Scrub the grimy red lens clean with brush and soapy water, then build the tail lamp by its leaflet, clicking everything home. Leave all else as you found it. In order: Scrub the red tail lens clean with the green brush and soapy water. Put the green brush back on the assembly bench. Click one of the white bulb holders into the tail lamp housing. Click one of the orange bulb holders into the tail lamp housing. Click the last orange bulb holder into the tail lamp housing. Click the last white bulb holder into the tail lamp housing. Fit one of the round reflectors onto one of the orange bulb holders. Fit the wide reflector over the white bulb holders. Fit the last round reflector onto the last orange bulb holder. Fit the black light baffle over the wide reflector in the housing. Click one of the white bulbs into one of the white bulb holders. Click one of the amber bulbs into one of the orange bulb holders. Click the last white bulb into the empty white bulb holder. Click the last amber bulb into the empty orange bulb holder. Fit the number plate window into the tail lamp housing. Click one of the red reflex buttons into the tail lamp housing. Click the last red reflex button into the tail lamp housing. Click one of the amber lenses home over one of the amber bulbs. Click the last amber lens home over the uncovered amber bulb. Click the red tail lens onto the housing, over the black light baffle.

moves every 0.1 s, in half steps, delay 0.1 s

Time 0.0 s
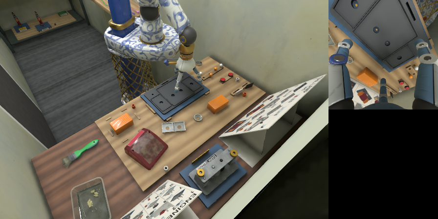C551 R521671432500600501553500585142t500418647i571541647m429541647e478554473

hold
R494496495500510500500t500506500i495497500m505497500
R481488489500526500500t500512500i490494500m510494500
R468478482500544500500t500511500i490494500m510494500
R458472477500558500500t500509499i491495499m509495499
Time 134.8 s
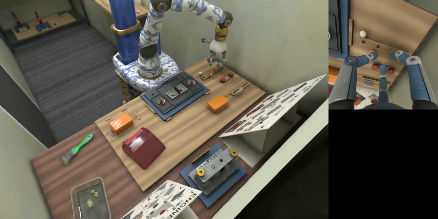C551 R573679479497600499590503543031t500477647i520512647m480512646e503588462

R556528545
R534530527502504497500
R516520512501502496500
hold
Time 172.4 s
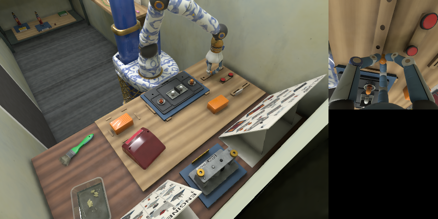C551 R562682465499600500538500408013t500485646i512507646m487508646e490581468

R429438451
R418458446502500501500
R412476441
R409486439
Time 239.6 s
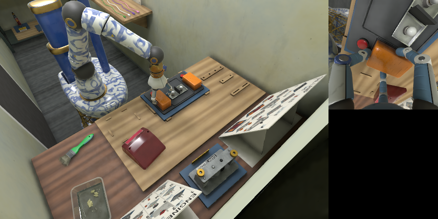C551 R488684418501600500561500421067t500460647i537520647m464521647e417582429

Rt500494500i505503500m495503500
Ri504503500m497502500
Ri502502500
hold
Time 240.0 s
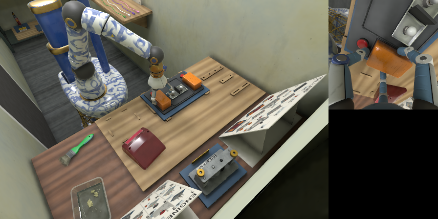C551 R488684418501600500561500421076t500454647i540523647m460523647e417582429

R500488500
R500466500
R500460500
R500476500
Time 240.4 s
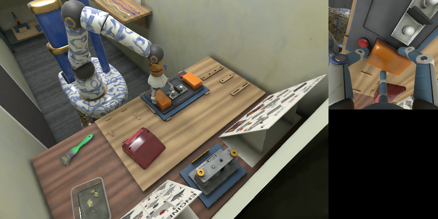C551 R488679418501600500561500421077t500454647i540523647m460523646e415581430

hold
hold
Rt500503500i498499500m502499500
Rt500508500i493496500m507496500
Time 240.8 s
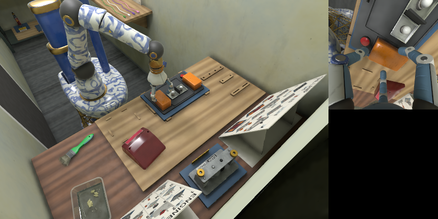C551 R488678418501600500561500421076t500454647i540523647m460523647e415581430

Rt500512500i490494500m510494500
Rt500512500i490494500m510494500
Rt500512500i489494500m510494500
Rt500512500i489494500m510494500
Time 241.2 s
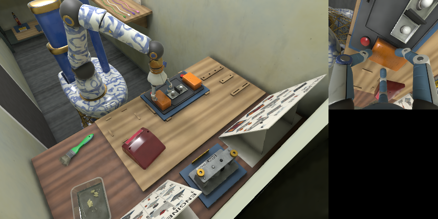C551 R488678418501600500561500421050t500468647i529517647m471517647e415581430

Rt500512500i489494500m510494500
Rt500512500i489494500m511494500
Rt500512500i489493500m511494500
Rt500505500i490494500m511494500
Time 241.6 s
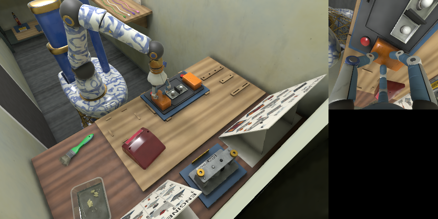C551 R488678418501600500561500421021t500483647i517510647m483510647e415581430

Rt500505500i495497500m505497500
Rt500501500i498499499m502499499
Rt500508497i492495495m507496495
Rt500502500i498499500m502499500
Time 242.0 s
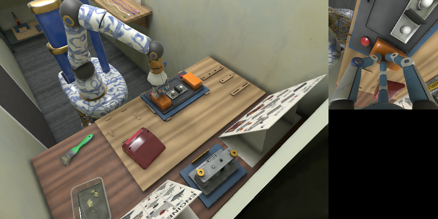C551 R488678418501600500561500421010t500487647i511507647m489507646e415581430

R502500497t500505498i493496497m507496497
R509504487500500503500t500508495i488493493m511493493
R516508477t500498501i502501501m498501501
R514512481500500503500
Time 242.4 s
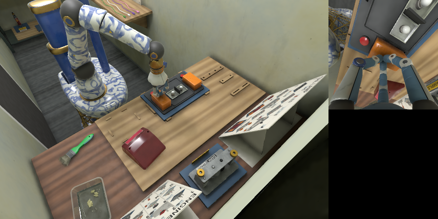C551 R489679416500600500561501421000t500492645i506503644m494503644e417583428

R507516490
R502522497
R502532497m499501501
R501540498i502502502e510510483
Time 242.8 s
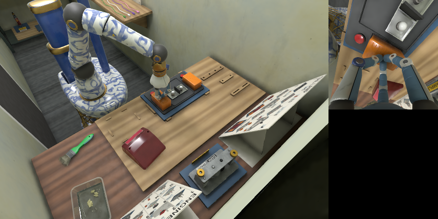C551 R490680415499600501561501421003t500490645i508504645m491505645e419583427

R502544497t500501501i499500500m502499500
R502546497t500505498i493496496m507496496
R504504498t500510495i486492492m514492492
Rt500511495i485491491m515491491
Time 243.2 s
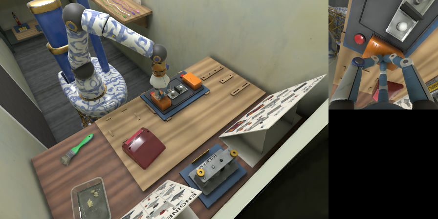C551 R490680415499600501561502421000t500492644i506504644m493504644e418584426

R504502498
Rm513493491
hold
R500494500t500504498i491495495m509495495
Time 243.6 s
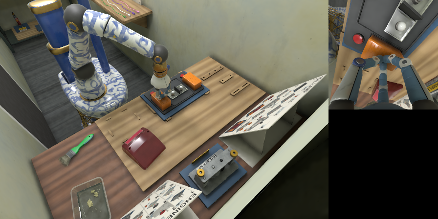C551 R491680414499600501561501421000t500493644i505503644m494503644e419584426

R500476500t500477508i516510507m484510507
R493468485500498500500t500445509i551530508m449530508
R483476455502496501500t500431502i562536502m439536502
R475490425503494502500t500448495i551529496m449529496
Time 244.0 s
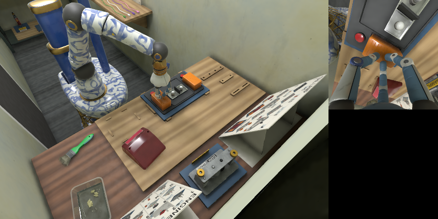C551 R489675410498600501562502422089t500444654i544526654m456526654e416583426

R471496407503494502500t500472493
R468498401502494501500t500490496i511506496
R468500398502492501500
R467500399502492501500m499501499
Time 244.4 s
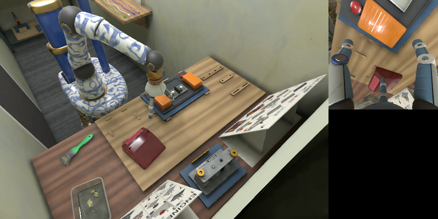C551 R484675393498600503566504425142t500418647i570540647m429540647e415585419

R467502399502492504500t500501500
R467504399502494504500
R468506398500494503500
R468510401500492503500
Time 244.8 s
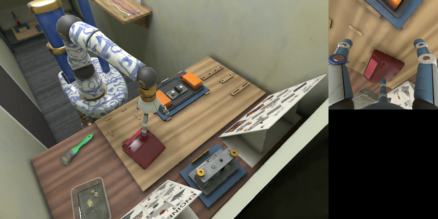C551 R477675371495600506570507429142t500418647i571541647m429541647e415590409

R469520406502492501500
R474528420502494501500
R481532447
R490528473e498516476
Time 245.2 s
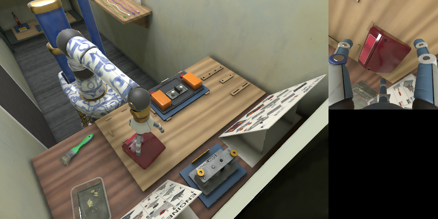C551 R471681352494600507573509432142t500418647i571541647m429541647e416596399

R497516490
hold
hold
hold
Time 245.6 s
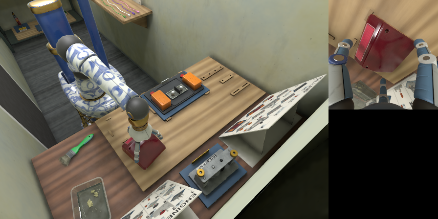C551 R471683351494600507573509432142t500418647i571541647m429541647e415597398

hold
hold
R500498500
hold
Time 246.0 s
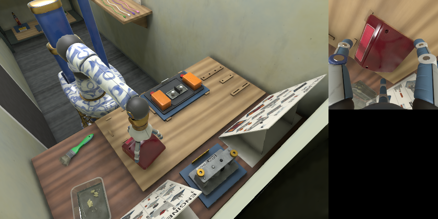C551 R471683351494600506573509432142t500418647i571541647m429541647e415597398

hold
hold
Rt500498499i501501499m499501499
Rt500492496i507504496m493504496
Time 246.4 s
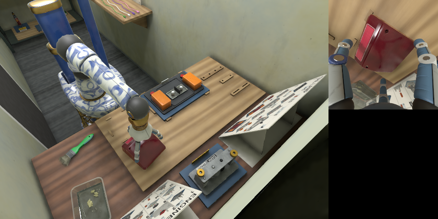C551 R471682351494600506573509432142t500418647i571541647m429541647e415597398

Rt500482489i516509490m484509490
Rt500477484i521512485m479512485
Rt500480484i518511485m482510485
Rt500489490
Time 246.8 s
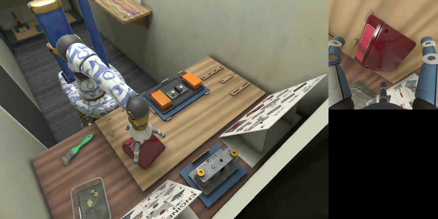C551 R471682351494600506573509432142t500395631i590552634m410552634e415597398

hold
hold
hold
R502516501499498502500t500505504i495497503m505497503
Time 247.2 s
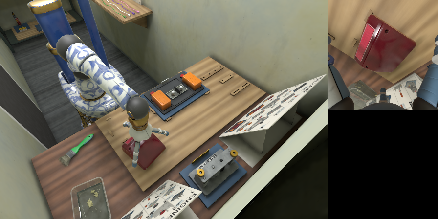C551 R471682351494600506573509432142t500391627i595555629m407553631e415597398

R504534501t500511509i490494507
R504544501t500511509i490494507m505497503
R500542500t500505504i495497503m505497503
R497538500i499499500m502499501
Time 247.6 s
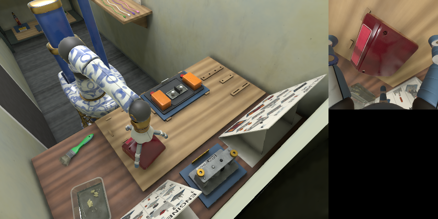C551 R471690351493600506574509433142t500402636i585550636m413550635e417599396

R500532500t500506503i492495505m510495506
R500518500t500501501i499499501m501500501
R500506500t500504503i495497504m505497504
Rt500512506i484491508m515491508
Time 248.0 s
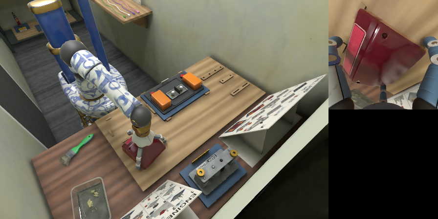C551 R471695351493600506574509433142t500404637i582547638m418548638e418601395

Rt500502501i498499502m502499502
Rt500499500i503502499m497502499
Rt500498501i506504497m494504497
Rt500501502
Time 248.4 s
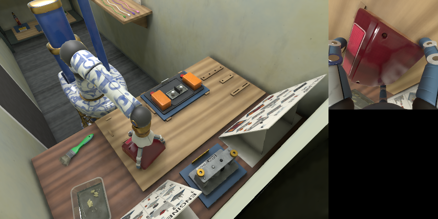C551 R471695351493600506574509433142t500407639i580546640m420546640e418601395

Rt500505503
Rt500507504
Rt500505503
hold
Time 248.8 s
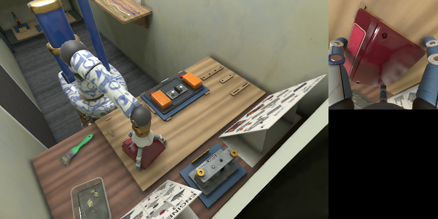C551 R471695351493600506574509433142t500413644i582548639m417548639e418601395

Rt500500499i496497503m505497503
Rt500503500i491495505m510494505
Rt500506502i487493507m513492507
Ri490494505m510494505
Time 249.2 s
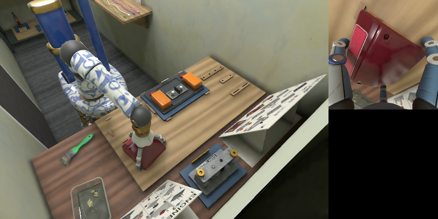C551 R471695351493600506574509433142t500415644i578545642m423544641e418601395

hold
R500496500
R500474503500498500500
R503448507500494500500
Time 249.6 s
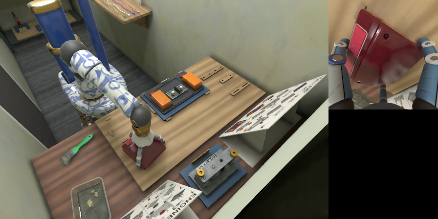C551 R471694351493600506574509433142t500416645i577544642m424543642e417600395

R509426521500478500500
R517418537502460501500
R526430556502444501500
R532452565500434500500
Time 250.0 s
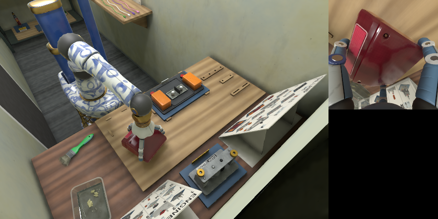C551 R475678358492600504589509455142t500416645i577544642m424543642e416594402

R533472571500430500500
R533486571502428501500
R534494572502428501500
R534498572500428500500e501492513
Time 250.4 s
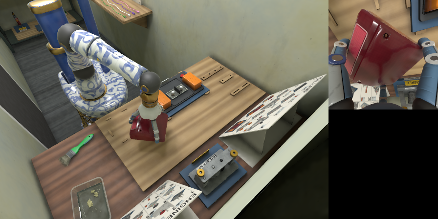C551 R482674373491600500599509506142t500416645i577544642m424543642e416591407

R533498573501428498500
R532500572503428500500
R533500573502428501500
R533498571500428500500
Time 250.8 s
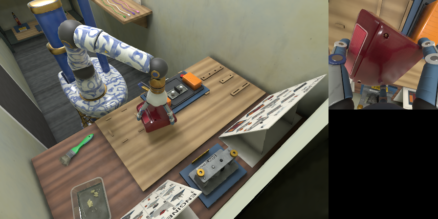C551 R489674389492600496582509556142t500416645i577544642m424543642e417590410

R533498571501428498500
R533498571501428498500
R532500572500428500500
R532500572500428500500
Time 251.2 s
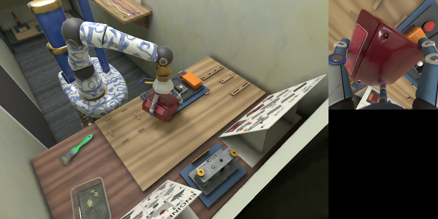C551 R495674402495600493548508587142t500416645i577544642m424543642e420590412

R533500571501428498500
R533498571501428498500
R533498571500428500500e525514493
R532498572500428500500e529518491
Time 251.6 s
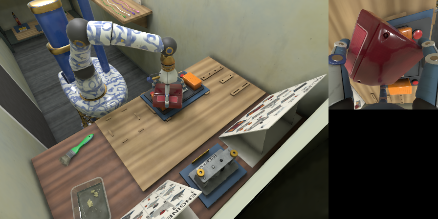C551 R502674419500600492489508599142t500416645i577543642m424543642e424591412

R531502569503428500500
R531504567501432498500
R524512552501448498500
R517518535500466500500
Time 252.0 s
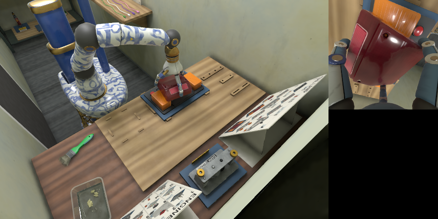C551 R509675432504600493445508583142t500416645i577543642m424543642e431596411

R507512517500482500500
hold
R498500499501500498500
hold
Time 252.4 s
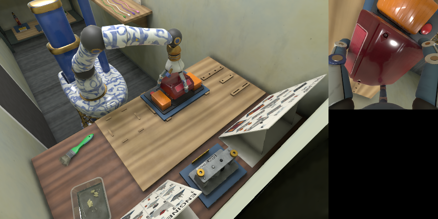C551 R510677435504600494438508578142t500416645i577543642m424543642e432597411

R500500500
R499500502
R500512500497500500500
R500528500
